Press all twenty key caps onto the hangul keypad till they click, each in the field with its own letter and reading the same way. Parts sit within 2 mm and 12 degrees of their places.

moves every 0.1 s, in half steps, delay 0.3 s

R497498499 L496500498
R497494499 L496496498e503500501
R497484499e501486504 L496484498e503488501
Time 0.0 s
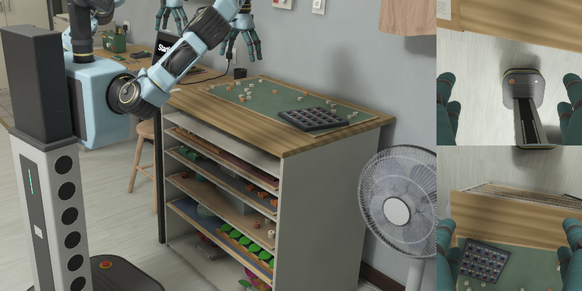C523 R520586656500600500427500568112t519434631i519566631m481566631r481434631e495553587 L457579733500600500573500432112t519566631i519434631m481434631r481566631e397556696

R497468499e501468504 L496468498e503472501
R496450498e501456504 L496450498e510464500
R496436498e497448507 L496438498e522466497
R496440498e497448507 L497440499e518462498
R497444499e499448506 L497444499e513458498
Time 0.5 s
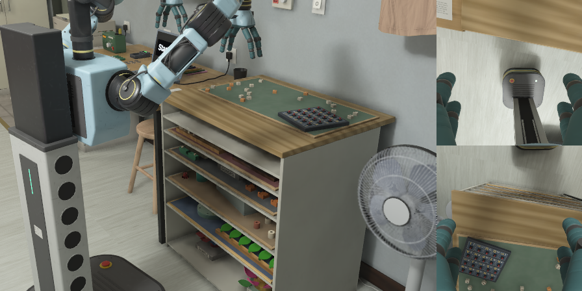C523 R520582656500600500427500568112t519434631i519566631m481566631r481434631e495551587 L457575733500600500573500432112t519566631i519434631m481434631r481566631e397554696

R500446500e501450504 L496448498e507454500
R499448498e501450504 L496450498e503452501
R497448499e501450504 L496448498e504454499
R497448499e502450503 L496450498e501452502
R497450499e502450503 L496452498e499450503
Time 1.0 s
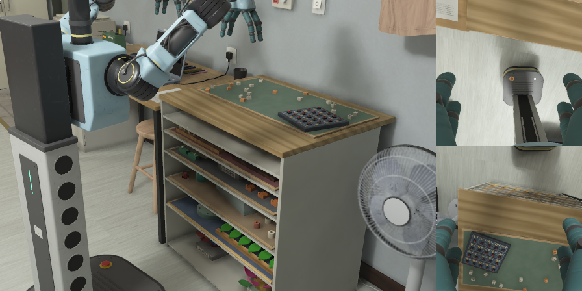C523 R520569656500600500427500568112t519434631i519566631m481566631r481434631e495539588 L457562733500600500573500432112t519566631i519434631m481434631r481566631e400544696

R497458499e504452499 L496460498e487442506
R497474499e504466499 L496474498e488454504
Le492476503
R496496498
hold
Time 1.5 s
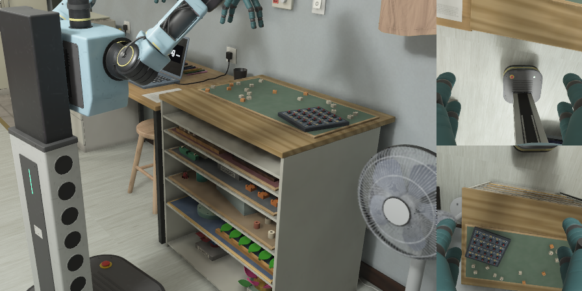C523 R520559656500600500427500568112t519434631i519566631m481566631r481434631e495528587 L457552733500600500573500432112t519566631i519434631m481434631r481566631e399532696

hold
hold
hold
B501500497
B505498490
B510497480
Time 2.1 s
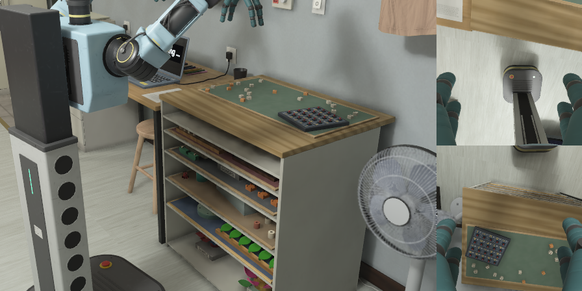C523 R520558656500600500427500568112t519434631i519566631m481566631r481434631e495526587 L457551733500600500573500432112t519566631i519434631m481434631r481566631e397529696

B515495471
B519494461
B523492453
B527490445
B531489438
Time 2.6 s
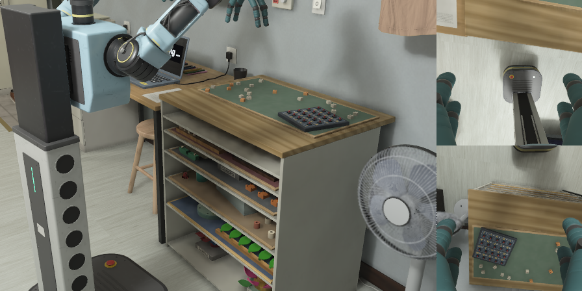C523 R526558651500600500431500572112t519434631i519566631m481566631r481434631e498526584 L467551731500600500569500428112t519566631i519434631m481434631r481566631e406529698

B533488432
B535487428
B537486424
B538485421
B538485420
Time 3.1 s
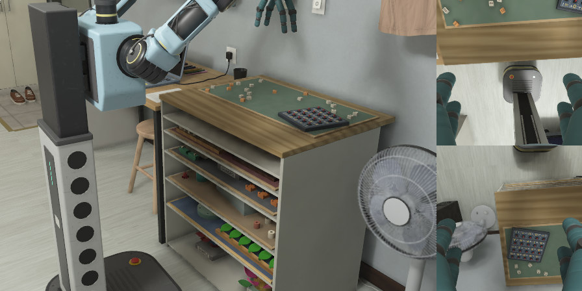C523 R547558628500600500448500585112t519434631i519566631m481566631r481434631e505526568 L507551718500600500552500415112t519566631i519434631m481434631r481566631e440529699

B538485421
B538486422
B537486425
B535487429
B532488434
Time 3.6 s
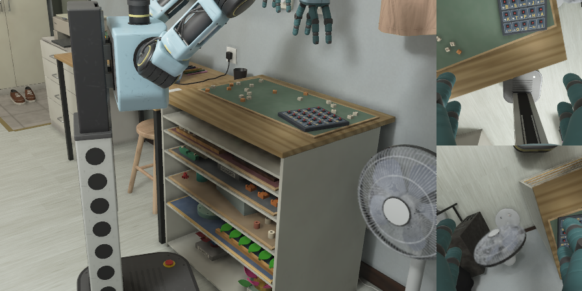C523 R567558589500600500476500597112t519434631i519566631m481566631r481434631e508526544 L556551687500600500524500403112t519566631i519434631m481434631r481566631e486529689

B529489439
B526490446
B522492455
B518494464
L495500506 B514496472
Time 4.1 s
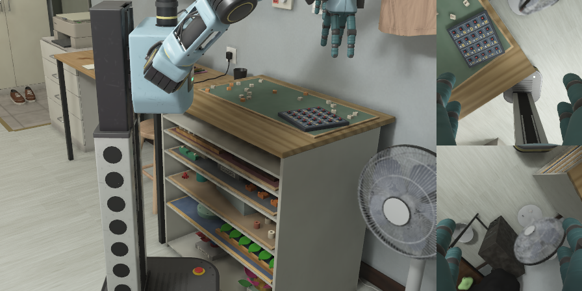C523 R574558551500600500502500600112t519434631i519566631m481566631r481434631e506526523 L589551649500600500498500400112t519566631i519434631m481434631r481566631e522528669

B509498482
B504499492
hold
hold
hold
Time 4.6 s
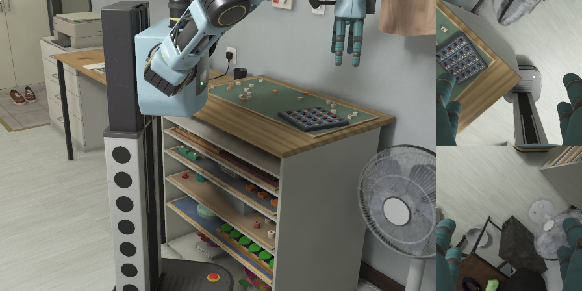C523 R574558532500600500515500599112t519434631i519566631m481566631r481434631e503526513 L602551627500600500485500401112t519566631i519434631m481434631r481566631e538528656

hold
hold
hold
hold
hold
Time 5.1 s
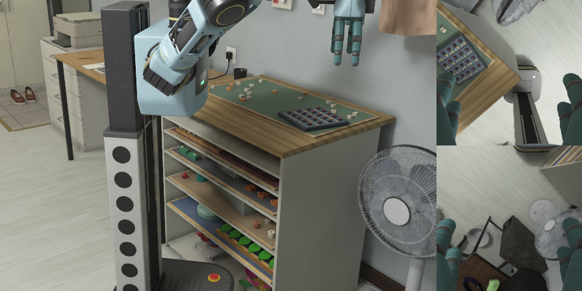C523 R574558532500600500515500599112t519434631i519566631m481566631r481434631e503526513 L602551627500600500485500401112t519566631i519434631m481434631r481566631e538529656

L498512518499500498500t500490500i500510500m500510500r500490500
L503526537499500496500t500488500i500512500m500512500r500488500e493484561
L507546566500502493500t500489500i500512500m500512500r500488500e493486602
L508560586498502489500t500489500i500511500m500511500r500489500e495500627
L513572603496504488500t500489500i500511500m500511500r500489500e497520640
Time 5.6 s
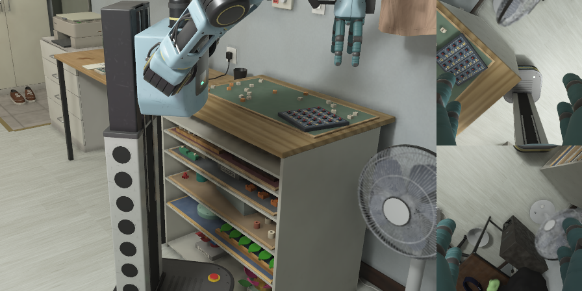C523 R574558532500600500515500599112t519434631i519566631m481566631r481434631e503526513 L602552627500600500485500401112t519564631i519435631m481435631r481565631e538528657

L514578612497504485500t500489500i500511500m500511500r500489500e497538640
L515582614497504485500t500489500i500511500m500511500r500489500e493550631
L515582614497502485500t500489500i500511500m500511500r500489500e488560620
L516584615497502485500t500489500i500511500m500511500r500489500e484566608
L516584615497502485500t500488500i500511500m500511500r500489500e480572598
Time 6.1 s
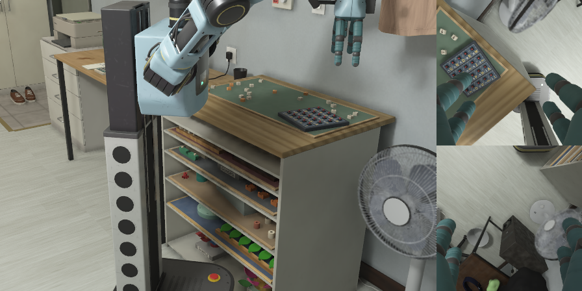C523 R574558532500600500515500599112t519434631i519566631m481566631r481434631e503526513 L605565646507600499483500401076t519545631i519453631m481453631r481547631e536529684

L514584616498504487500t500488500i500512500m500512500r500488500
L516584615498504487500t500494500i500512500m500512500r500488500
L516584615498504487500t500494500i500506500m500506500r500494500e467570569
L516584615497502485500i500506499m500506499r500494499
L514582612497502485500t500492498i500510497m500510497r500490497
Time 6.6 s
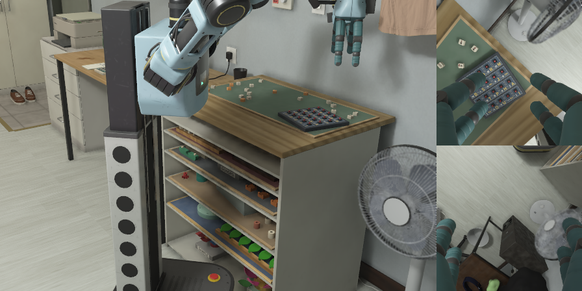C523 R574558532500600500515500599112t519434631i519566631m481566631r481434631e503526513 L609584671519598496481499402043t519528632i519468632m481468632r481532632e531543708

L512576606498502487500t500498499i500502499m500502499r500498499
L512566591499502488500i500501500m500501500r500499500
L509554574500502490500t500502501i500498501m500498501r500502501
L506538552500500493500
L504524534501500494500
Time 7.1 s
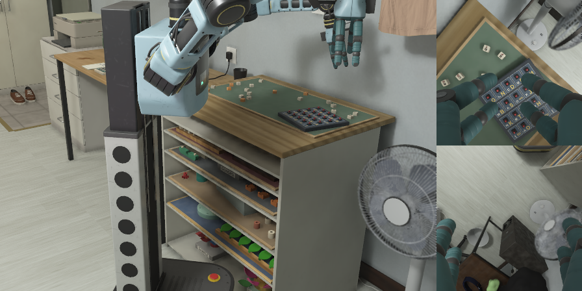C523 R574558532500600500515500599112t519434631i519566631m481566631r481434631e503526513 L613603696528596493479499402023t519520630i519480630m481480630r481520630e524557722

L500510517
hold
hold
hold
L499498498
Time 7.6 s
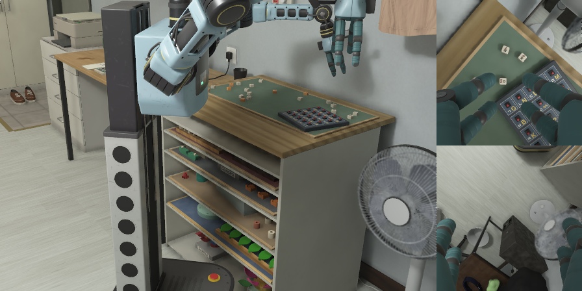C523 R574558532500600500515500599112t519434631i519566631m481566631r481434631e503526513 L615611708533594492478500402027t519522631i519478631m481478631r481522631e521562725

hold
L499508498
L500522500
L504546502
L509570506
L512590506
L515602507
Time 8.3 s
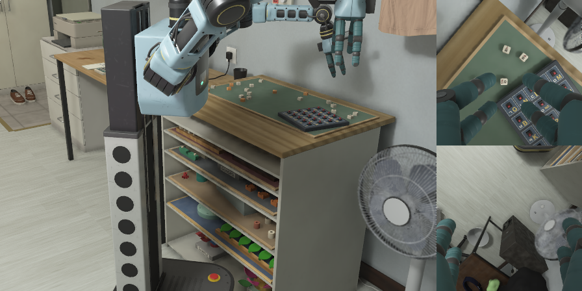C523 R574558532500600500515500599112t519434631i519566631m481566631r481434631e503526513 L615613708533594493478500402027t519522631i519478631m481478631r481522631e521563725

L512598506
L509584506
L505564504
L504544502
L501526502
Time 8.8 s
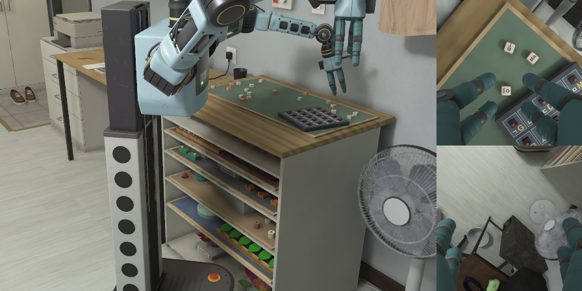C523 R574558532500600500515500599112t519434631i519566631m481566631r481434631e503526513 L618632710533594493478500402027t519522631i519478631m481478631r481522631e525567723

hold
hold
hold
hold
hold
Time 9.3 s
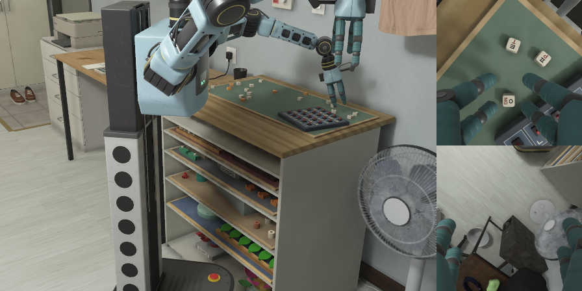C523 R574558532500600500515500599112t519434631i519566631m481566631r481434631e503526513 L620642711533594493478500402027t519522631i519478631m481478631r481522631e527569721

L496496498
hold
L496496498
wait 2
L499502498499500498500
L499508498
L497514499499500496500
L497520499
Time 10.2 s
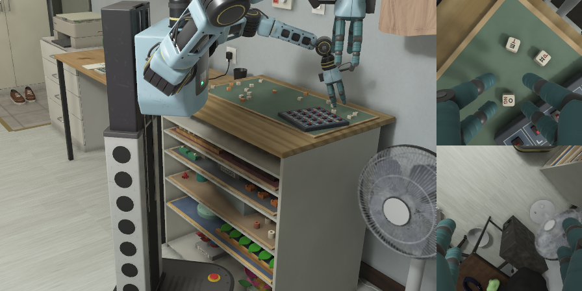C523 R574558532500600500515500599112t519434631i519566631m481566631r481434631e503526513 L619642711533594493478500402027t519522631i519478631m481478631r481522631e527569722

L497528499
L499536498e507518495
L498532497
L497522499
hold
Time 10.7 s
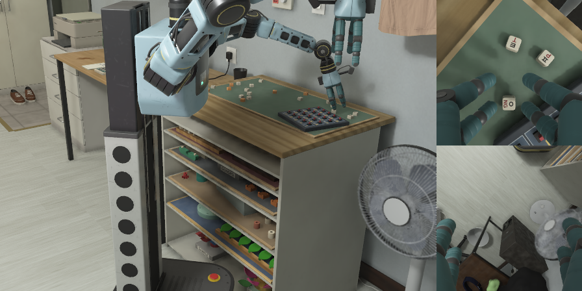C523 R574558532500600500515500599112t519434631i519566631m481566631r481434631e503526513 L620646711535593492478500402027t519522631i519478631m481478631r481522631e527571722

L497506499
hold
hold
L497500499499500503500t500494499i500505500m500504500r500496500
L497496499501500504500t500494499
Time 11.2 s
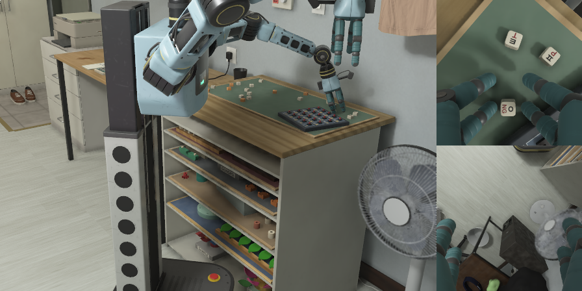C523 R574558532500600500515500599112t519434631i519566631m481566631r481434631e503526513 L620650710535593492478500402027t519522631i519478631m481478631r481522631e528573721

Lt500495500
L497496499t500496500i500505500m500505500r500496500
Lt500496500i500505500m500505500r500496500
Lt500495500m500505500r500496500
Lt500496500i500505500m500505500r500496500
L499496498t500496500i500505500m500501500r500501500
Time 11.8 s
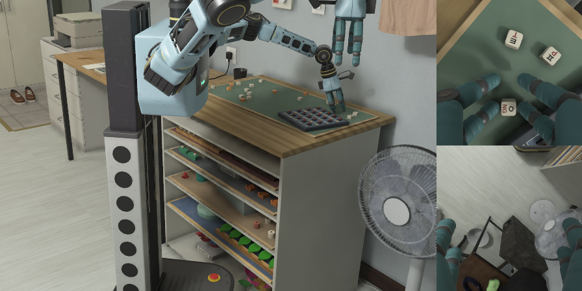C523 R574558532500600500515500599112t519434631i519566631m481566631r481434631e503526513 L620650711533594493478500402016t519516631i519483631m481481631r481518631e529573721

L499486498t500496500i500505500m500499500r500501500
L496474498500496500500t500496500i500505500
L492462496500484500500t500496500i500505500
L488456494500470500500t500496500i500505500
L482458488500448500500t500494497i500510495m500513495r500488496
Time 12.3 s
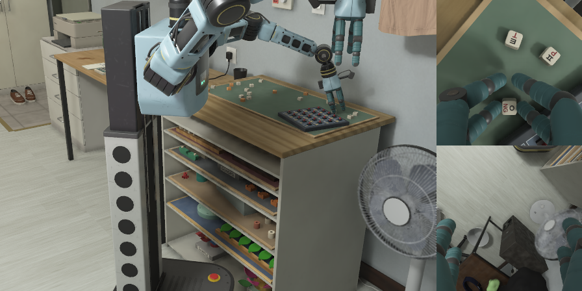C523 R574558532500600500515500599112t519434631i519566631m481566631r481434631e503526513 L620649711534594492478500402003t519509631i519490631m481484632r481517631e528572721

L476460483500428500500t500498500i500503500m500506500r500495500
L471466479500410500500t500498499i500504498m500503499r500497499
L467470477500400500500t500496499i500506498m500504499r500496499
L466480475500396500500t500496498m500505498
L463490474500396500500
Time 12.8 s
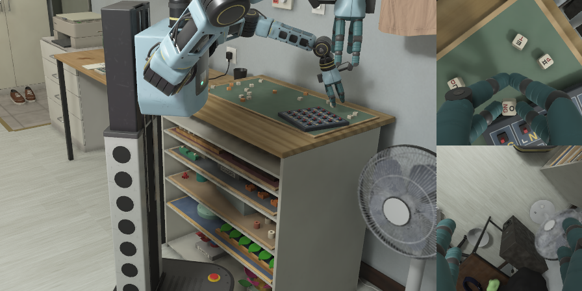C523 R574558532500600500515500599112t519434631i519566631m481566631r481434631e503526513 L617641709534594502506500400000t519506631i519494631m481485631r481515631e525570723

L460496474500394500500r500496498
L459498472500394500500i500505497
L458498471500394500500t500497498
L457498469500396500500
L457500469498398501500t500498499i500505498
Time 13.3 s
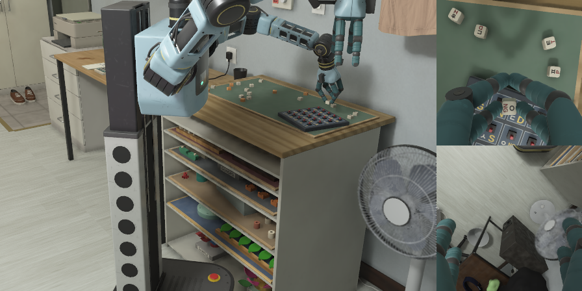C523 R574558532500600500515500599112t519434631i519566631m481566631r481434631e503526513 L609637705523594525574500432000t519506631i519494631m481485631r481515631e528567721

L460500470499404503500
L465504471499416503500
L471510476501430502500
L478518481500450500500
L485524489500466500500
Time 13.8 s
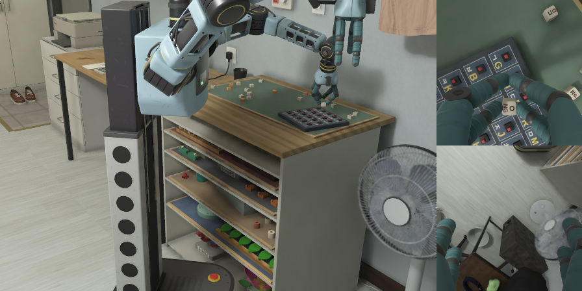C523 R574558532500600500515500599112t519434631i519566631m481566631r481434631e503526513 L600637699500594534600499504000t519506631i519493631m481485631r481516631e535567715

L491518494i500504498
hold
Lt500498499
hold
hold
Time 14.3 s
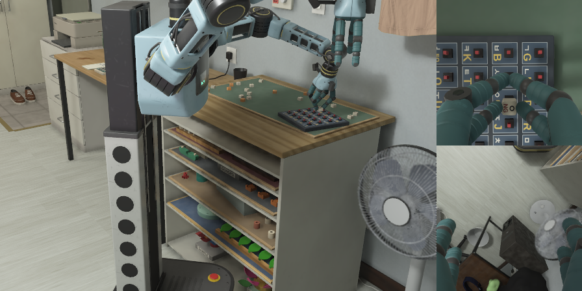C523 R574558532500600500515500599112t519434631i519566631m481566631r481434631e503526513 L596641695487594532592500540000t519506631i519494631m481485631r481516631e538568712

L497506499
L498512501500498500500
L498516501
L498514501
L497510499
hold
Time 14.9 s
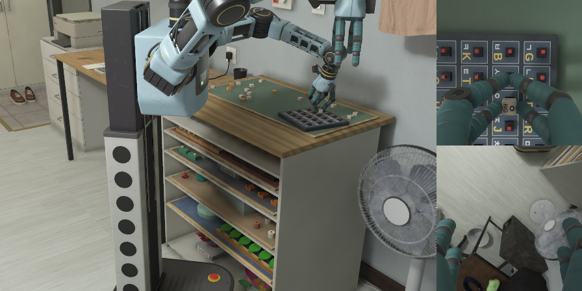C523 R574558532500600500515500599112t519434631i519566631m481566631r481434631e503526513 L596642695486594531591500541000t519507631i519494631m481485631r481516631e538569712

hold
Lt500498499
hold
Li500503498m500504498
Lt500503500i500498499m500502499r500498499
L497498499503500501500t500512500i500489500m500497499r500503500
Lt500517500i500483500m500493500r500506500
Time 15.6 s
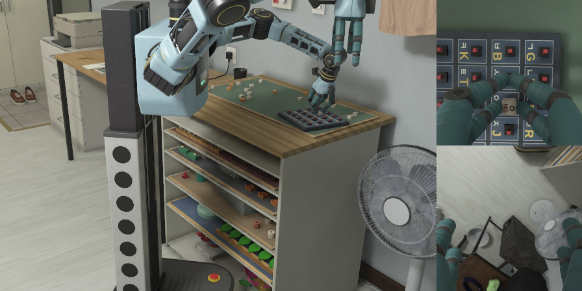C523 R574558532500600500515500599112t519434631i519566631m481566631r481434631e503526513 L596644695486594531591500541000t519507631i519494631m481485631r481516631e538570712

L497498499500500500500i500485501m500493500r500506500
L497496499497500499500t500507500
L497492499m500498500
L497482499i500499500
L493474497e497488502
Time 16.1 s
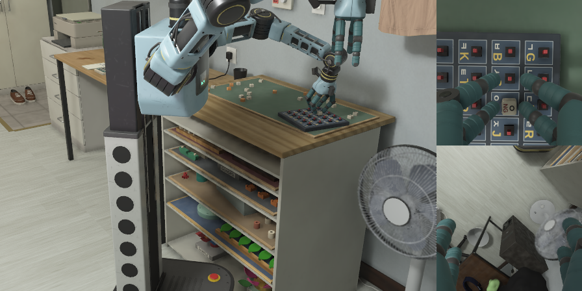C523 R574558532500600500515500599112t519434631i519566631m481566631r481434631e503526513 L596644695486594532591500541024t519521631i519480631m481480631r481520631e539570712

L479478490e492484506
L465490485t500499500i500501500e490488510
L468502485e491498508
L479512490500500500500
L489522495
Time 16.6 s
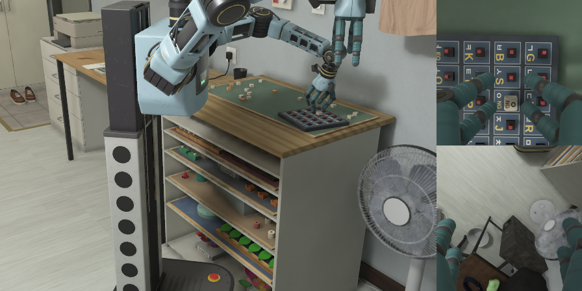C523 R574558532500600500515500599112t519434631i519566631m481566631r481434631e503526513 L595641694486594531591500541030t519523631i519477631m481478631r481522631e537568713

L494524499
L496520501r500500501
hold
L498518501r500499502
Lr500498502
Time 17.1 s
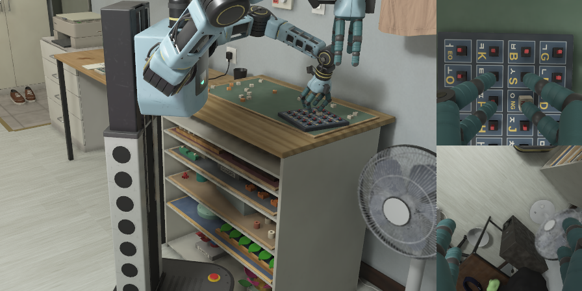C523 R574558532500600500515500599112t519434631i519566631m481566631r481434631e503526513 L591642692487594531591499541028t519522631i519478631m481478631r481523630e536568714

hold
L498514501r500499503
L496502501
L499486503502504506500
L515472507502512506500r500499503
L537462516505524504500
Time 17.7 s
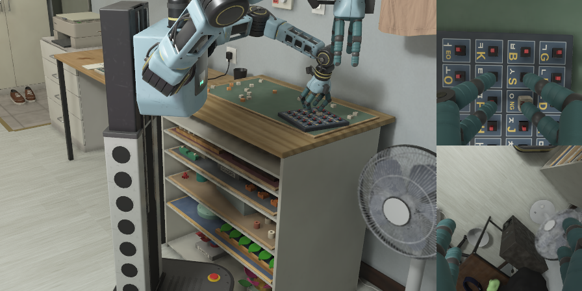C523 R574558532500600500515500599112t519434631i519566631m481566631r481434631e503526513 L591643692488594531591497542028t519522631i519478631m481478631r481522630e536568714

L565468523508542504500r500500499
L592480531512558504500
L614492538516570501500r500501498
L626496542516578499500
L626500542517580496500
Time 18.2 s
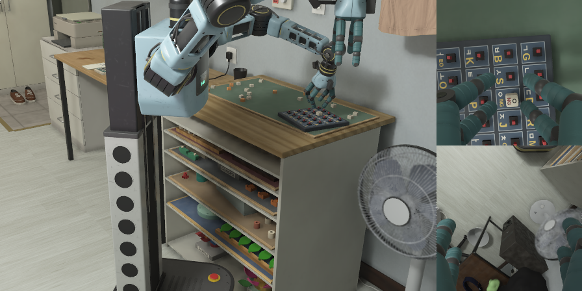C523 R574558532500600500515500599112t519434631i519566631m481566631r481434631e503526513 L597638695490593534596500529028t519522631i519478631m481478631r481521633e538567712

L619504539515578494500
L603516533514568493500
L584526527512556492500
L561538521510540493500
L541542513505528494500
